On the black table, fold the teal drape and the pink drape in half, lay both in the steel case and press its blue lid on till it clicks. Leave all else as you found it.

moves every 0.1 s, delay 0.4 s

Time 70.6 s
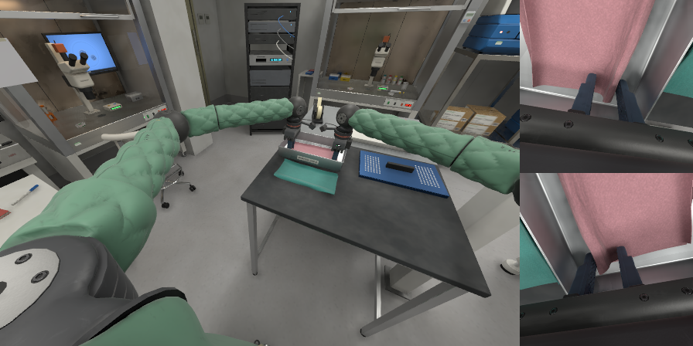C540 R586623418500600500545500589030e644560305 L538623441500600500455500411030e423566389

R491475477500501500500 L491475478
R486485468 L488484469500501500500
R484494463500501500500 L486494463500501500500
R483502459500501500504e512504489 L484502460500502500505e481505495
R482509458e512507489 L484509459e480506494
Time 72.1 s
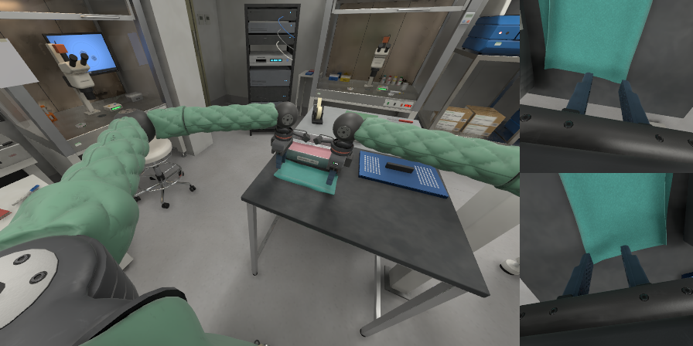C540 R567616376500600500547500588040e660557290 L521616400500600500453500412038e397563382

hold
hold
hold
R502502499 L501503499
R504507498 L502507498
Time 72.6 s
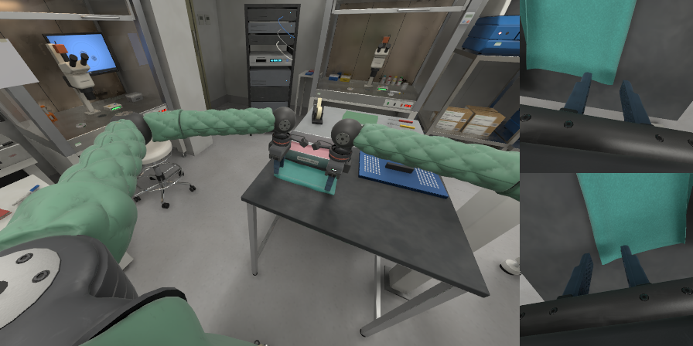C540 R566618372500600500547500588040e660558289 L520618397500600500453500412041e395564381

R506512497500499500500 L503512498
R506515497 L504514498500499500500
R504514498 L502514498
R502511499 L501511499
R501507499 L500507499
R500505498 L501504498
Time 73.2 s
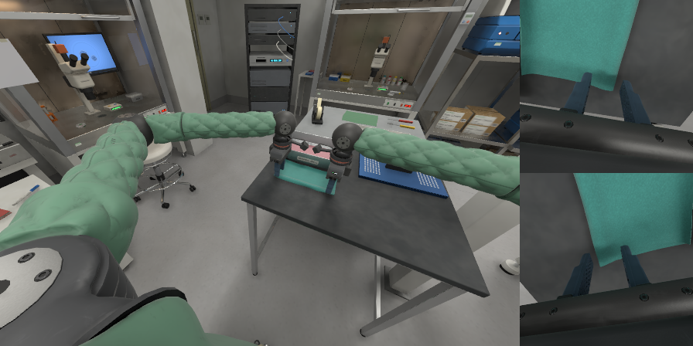C540 R568622372500600500547500588040e661560288 L521623396500600500453500412041e396566381

hold
hold
R500502499499500501489 L500502499499500500489
hold
hold
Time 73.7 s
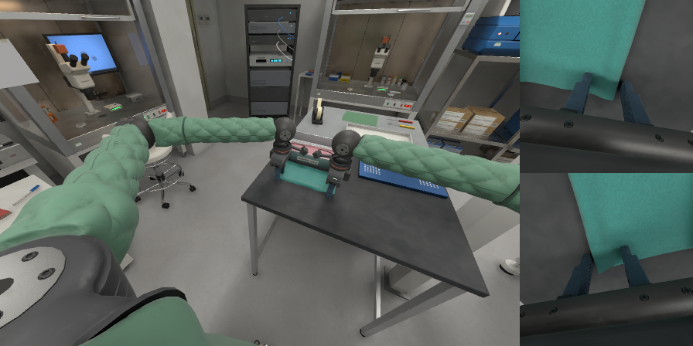C540 R568627372500600501547499589040e662563288 L521627396500600501454500411041e396569381

hold
R500502497500500500490 L500502497499501500490
hold
L500502498
hold
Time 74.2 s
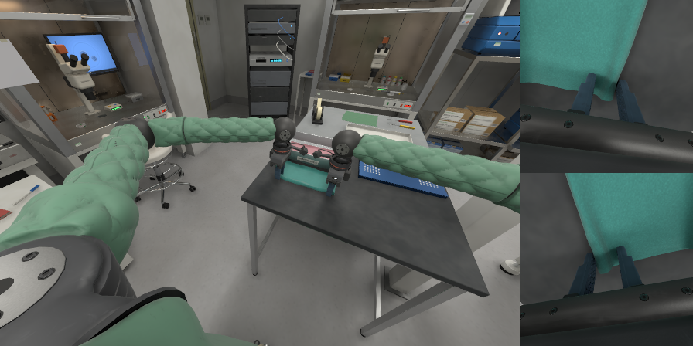C540 R568627372500600501547500589030e662564288 L521627397500600501454501411030e396569381

R500502498499500501490 L500502498500500501490
hold
hold
L501502500499500500500
R500502498499500500494 L501502500499500500493
R500502498499500500494 L500502500500500500494
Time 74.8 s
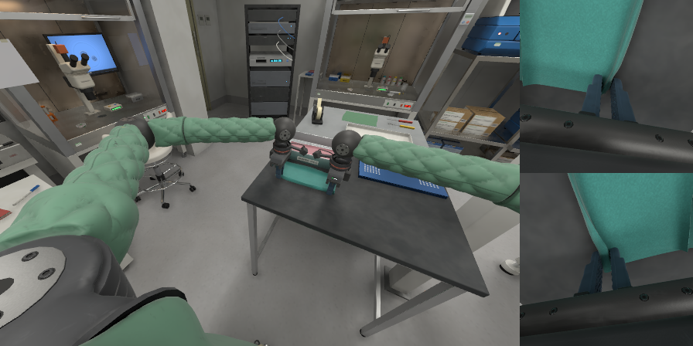C540 R568627372500600501546499589012e662564288 L521627396500600500453500412013e396569381

R500503499500500500495 L499504500
R500502499500500500495
R500502499499500500495
L499504500
hold
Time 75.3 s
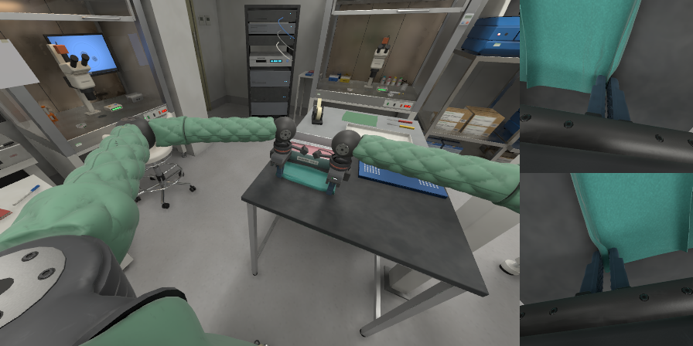C540 R568627372500600500546500589010e662564288 L522627397500600500453500412005e396569382

hold
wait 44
R501498500 L499499501
R502491502 L500493503
R503480505 L502482505
R505469507e499484504 L504470507500500500495e508487504
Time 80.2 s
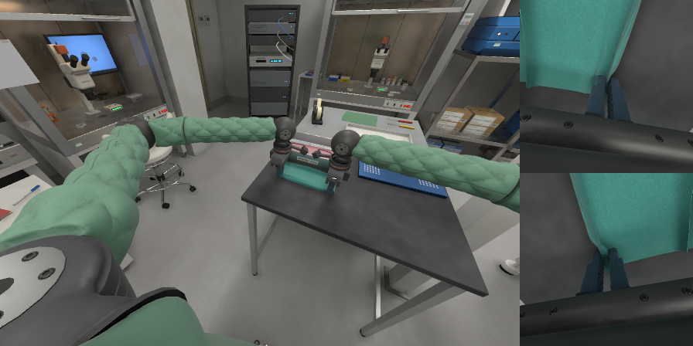C540 R568627372501600500546500589010e661563288 L522627397500600500453500412006e396569382

R507461510 L507460510
R509456514 L509456514
R511455519 L511454519
R512454523 L512454523
R513456525e490480511 L513456525e522482509
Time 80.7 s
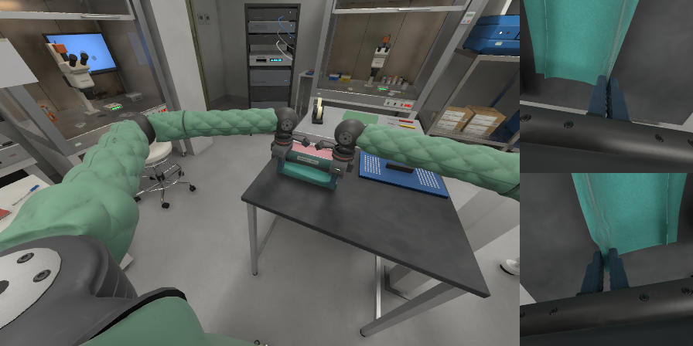C540 R570618375500600500546500589009e661559288 L523618399500600499453500412004e397565381

R514458527501500500500e489479511 L514458527
R515461532 L515460531501499500500
R516467535 L515467534
R517474540500499500500 L517474540501499500500
R518482543 L518481543e537490508
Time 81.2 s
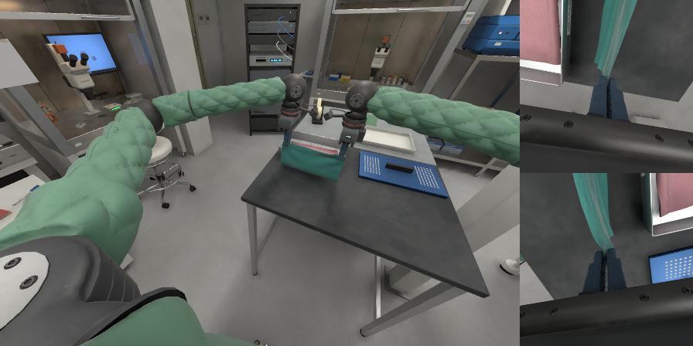C540 R576594387500600499546501589003e659548291 L529594412500600499453499412003e405556385

R519489545e473496525 L519489545
R520494546e470498527 L519493545
R519498545e468504528 L518498544
R518501542e467506527 L518501542
R516504538e466507526 L516504538
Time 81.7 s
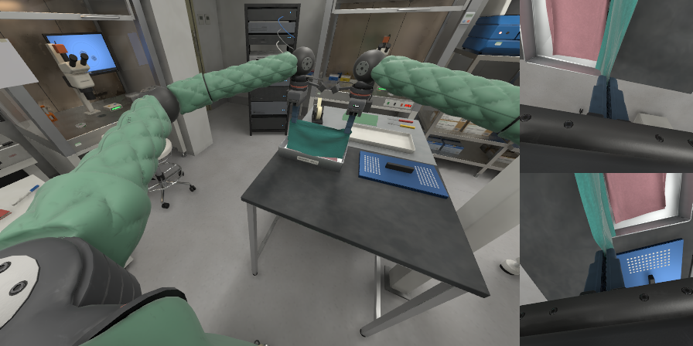C540 R584580406499600499545501589003e650540299 L537580431500600499455499411003e420547389

R515505536e463506526 L515505535
R513505530 L512505530
R510504524 L510505524
R507503516 L507503516
R505502509 L505502509
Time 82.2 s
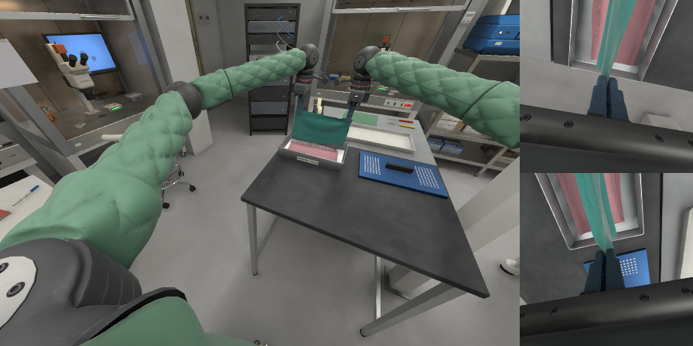C540 R594581432499600499545501589003e635539311 L547580456500600499455499411003e438545391

R503500503 L502499504
hold
hold
L501499498
hold
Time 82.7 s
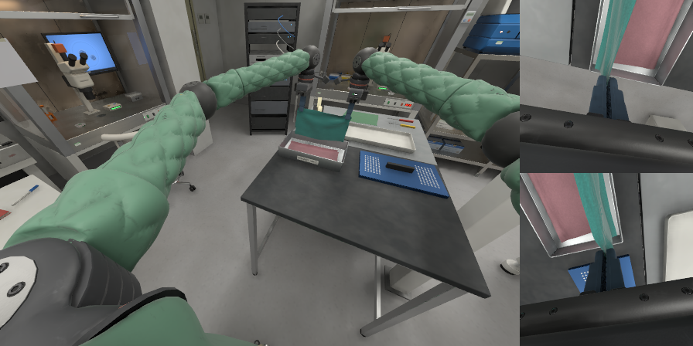C540 R599582443500600499545501589003e624539318 L551583467500600500455500411003e450545391

hold
hold
hold
hold
hold
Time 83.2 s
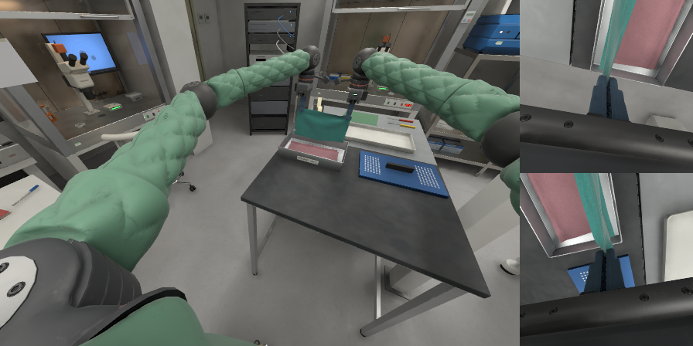C540 R599582443500600500545500589003e624539318 L551583467500600500455500411003e450545391

hold
hold
hold
hold
hold
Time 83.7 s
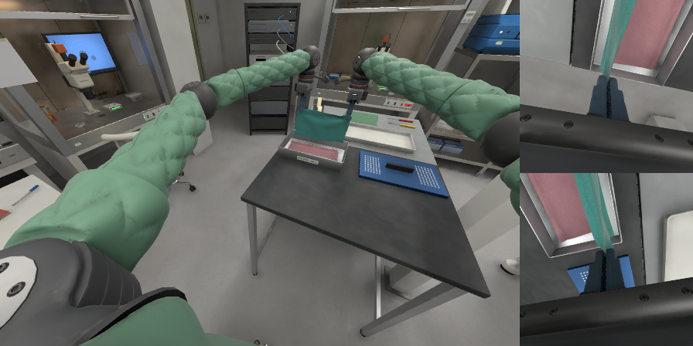C540 R599582443500600500545500589003e624539318 L551583467500600500455500411003e450545391

hold
hold
hold
hold
hold
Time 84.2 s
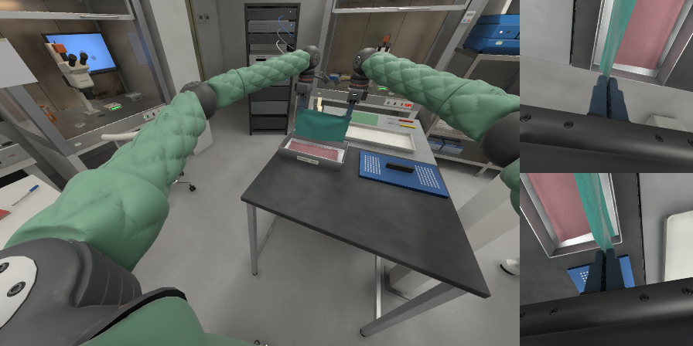C540 R599582443500600500545500589003e624539318 L551583467500600500455500411003e450545391

hold
R500504499 L500504499
R500511499 L500511499
R499522497 L499521497
R497530493 L498528493
R494533487e504521499 L495532487e497519500
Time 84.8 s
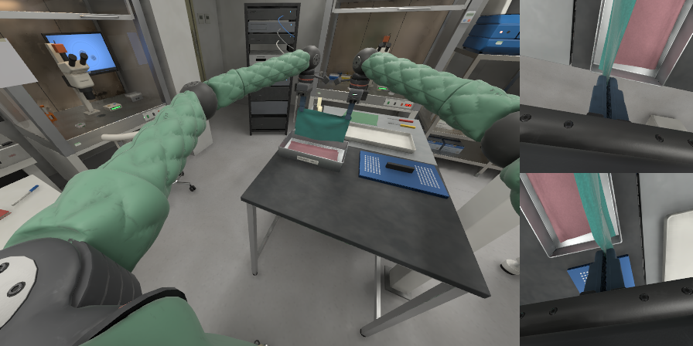C540 R599582443500600500545500589003e624539318 L551583467500600500455500411003e450545391

R492531482 L492531483500499500500
R490528478 L489529478
R488528475 L488529475
R488527475 L488526475
R488527474e509518494 L488526474e485518498
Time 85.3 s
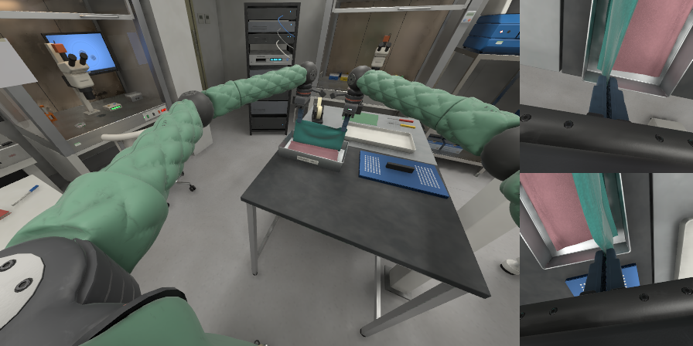C540 R597598440500600500545500589003e627546316 L549598464500600500455500411003e446552391

R489524476 L489523476e487513498
R489520478 L490521477
R491518479 L490518479
R492515482 L492515482
R494512486 L493511486
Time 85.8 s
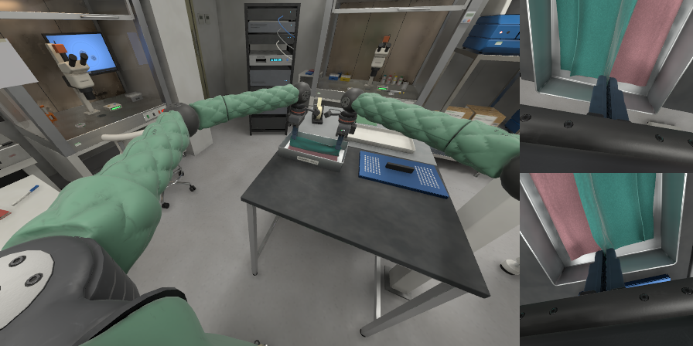C540 R591612428500600500545500589003e638555310 L544612452500600500455500411003e432561390

R496507491500499500527 L497506491500500500527
R498502495 L499502496
hold
hold
hold
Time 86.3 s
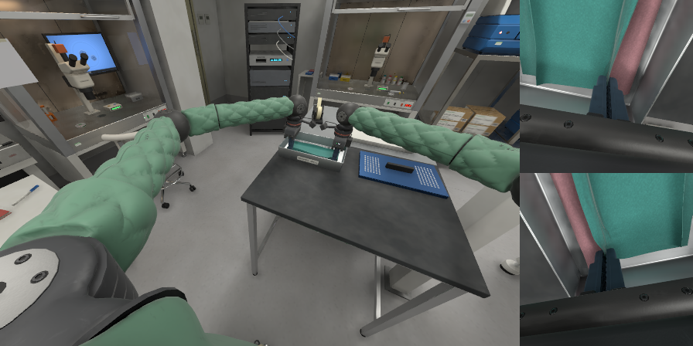C540 R586623419500600500545500589003e644560305 L539623442500600500455500411003e423565389

hold
hold
L500498498
R501497499
hold
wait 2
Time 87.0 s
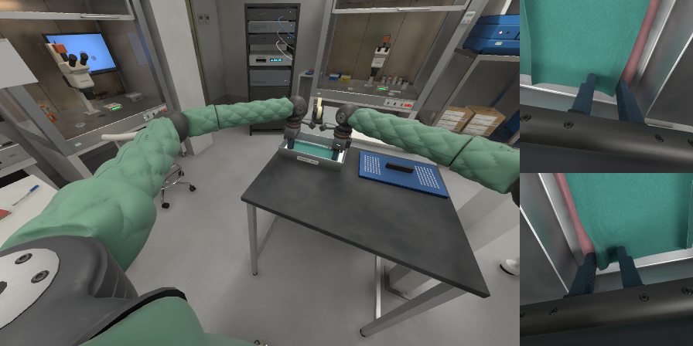C540 R586623418500600500545500589030e644561305 L538623442500600500455500411030e423566389

R500493499 L500493499
R500486498 L500486499
R501476498e495492505 L500476499
R504469498e497488503 L499468499e507488502
R511466496e501488500 L495464501
R521467493e505489495 L491465504e504494501
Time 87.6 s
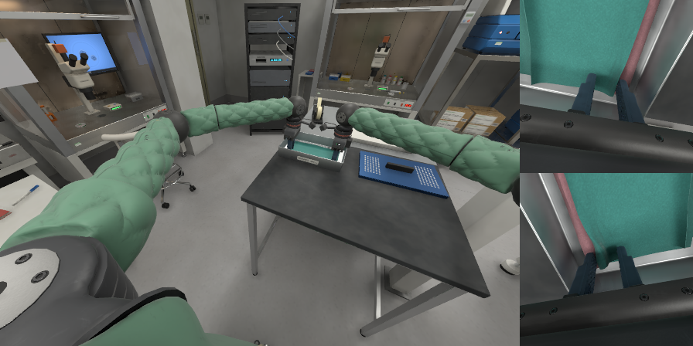C540 R586623418500600500545500589030e644560305 L538623442500600500455500411030e423566389

R532476490e510494491 L485472506e499495500
R541484489e514499486 L481478508e495491499
R548492487e516503485 L478480510
R550498487e516505484 L477481510
R551502486e516507483 L476481510
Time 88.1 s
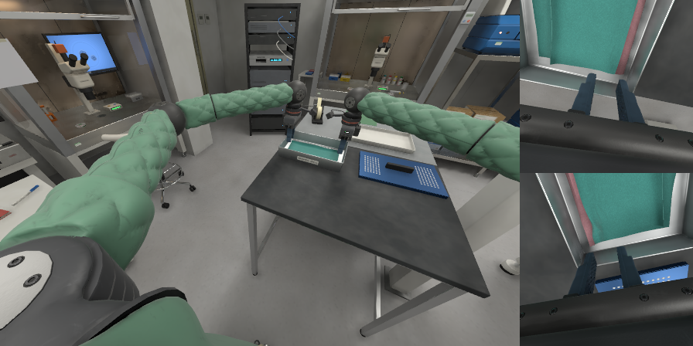C540 R591607417500600500545500589030e647552303 L536607443500600500455500411030e421559389

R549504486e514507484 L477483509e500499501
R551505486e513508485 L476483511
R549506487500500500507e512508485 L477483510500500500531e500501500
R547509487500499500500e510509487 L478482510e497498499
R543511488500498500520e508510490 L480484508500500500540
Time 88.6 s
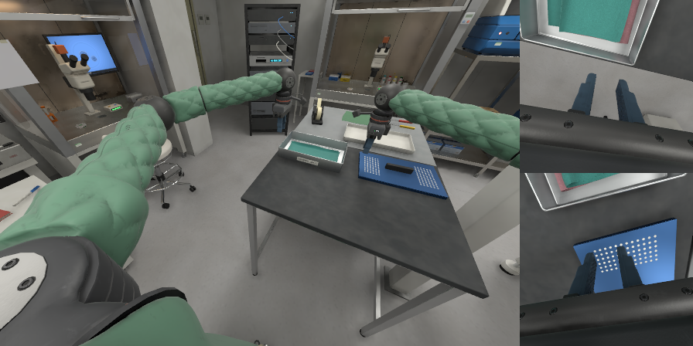C540 R615605411500600500545500590030e659552291 L524598448500600500455500411030e413554387

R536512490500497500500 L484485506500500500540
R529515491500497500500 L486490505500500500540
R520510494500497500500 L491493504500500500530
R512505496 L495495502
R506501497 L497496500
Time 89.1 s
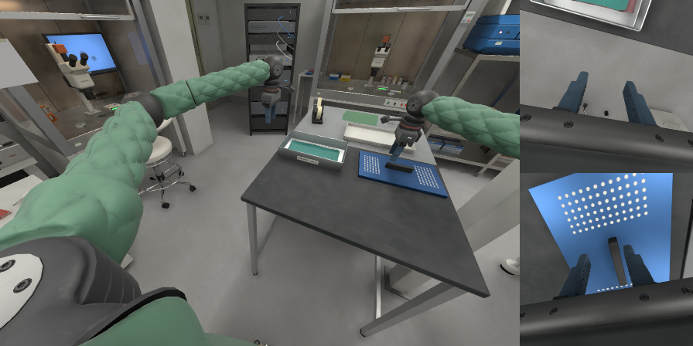C540 R639608405500600500544500590047e667553279 L513589454500600500455500411050e406551385

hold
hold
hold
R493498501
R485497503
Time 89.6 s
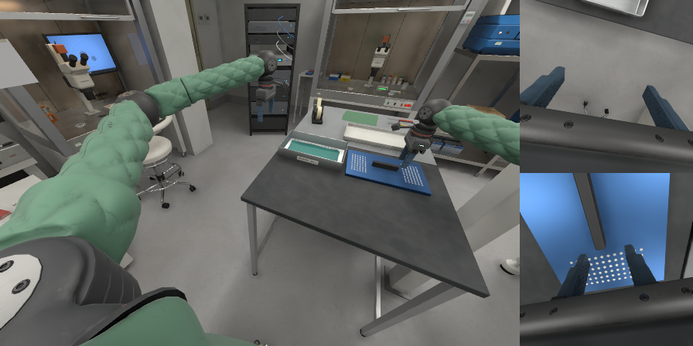C540 R651614402499600500540501592050e670556275 L507585457500600499455500411110e404550384

R476497506e488502518
R471499507e487501518
R476506506
R487513502
R495518500
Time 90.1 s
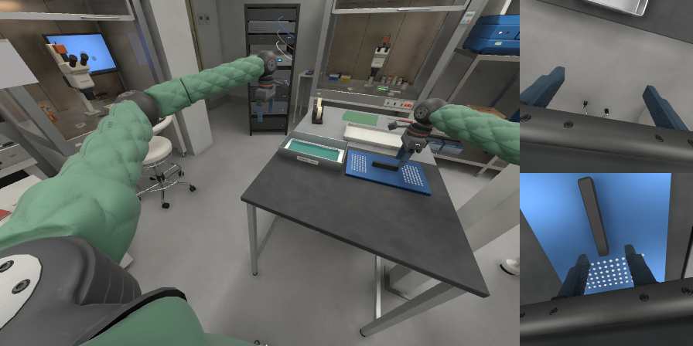C540 R648614402500600500539500592050e669556277 L507585457500600500455500411110e404550384

R499517499
R500513499
R500507499
R500502498
R500500498
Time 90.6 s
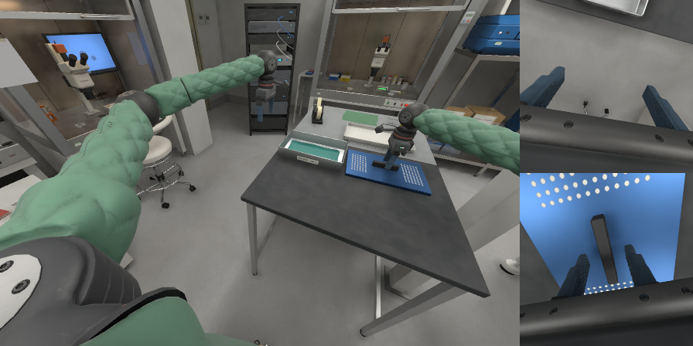C540 R639619405500600500540500592050e666558281 L507585457500600500455500411110e404550384

hold
R500499499501501500460
R500498499501501500460
R501498499500500500460
R500498499500499500475
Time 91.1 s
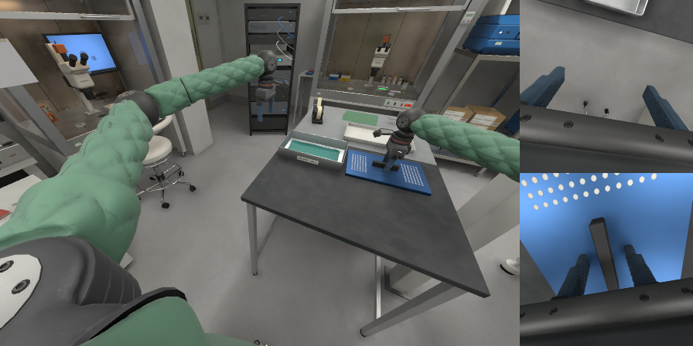C540 R639623405500600500540500592050e666560281 L507585457500600500455500411110e404550384

R500499499500500500500
hold
hold
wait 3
R500493499
R500485499
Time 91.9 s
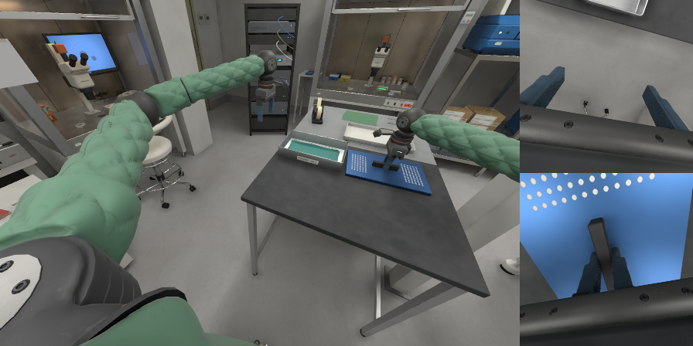C540 R639623405500600500540500592015e666560281 L507585457500600500455500411110e404550384

R500471499
R500461498
R497459500e494483510
R492463503e490485514
R481473509e485492520
R470487514500501500500e479498527 Le509501503
R461494518e475501531 L501498499
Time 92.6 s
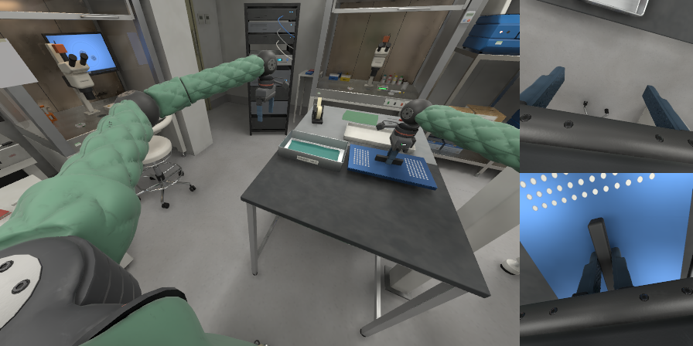C540 R638615405500600500540500592015e666556280 L507585457500600499455500411110e404550384

R456497521500501500500e470503535
R456498521e469503534
R455499520501502500500e468506534
R455498521e465504535
R455499520500501500500e463507534
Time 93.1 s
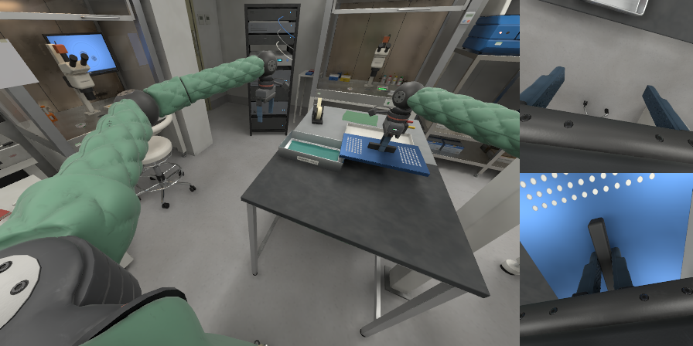C540 R626603412500600500541500591015e660550289 L507586457500600499455500411110e404549384

R456499520500501500500e462507533 Le509503503
R459499519e462504531
R461501518e461506530
R466499516501501500500e465505525
R469499513e467506522
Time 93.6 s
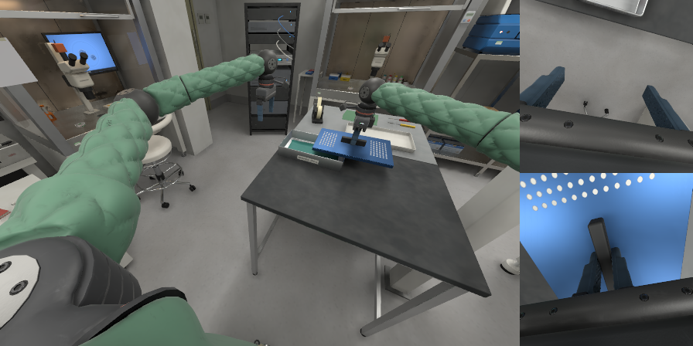C540 R603602423500600500544500590015e645549304 L507585457500600500455500411110e404548384

R471500512e466508522
R471500513e464507522
R473500512e465505520
R480500508500500500500e471505515
R488498505
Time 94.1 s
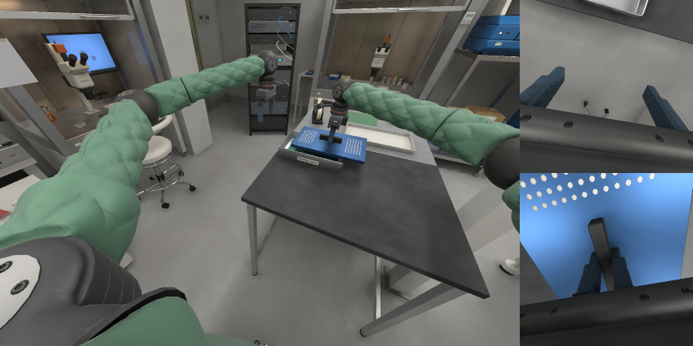C540 R581605434500600500545500589015e630551316 L507586456500600500455500411110e404549384

R496497502
hold
hold
R500497498
hold
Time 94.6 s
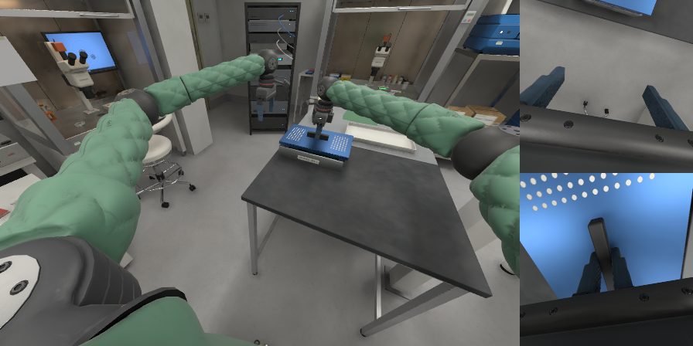C540 R568604440500600500545500589015e619550322 L507584456500600499455500411110e405549384

hold
R500501499
R500504498
R500507498
R500507499
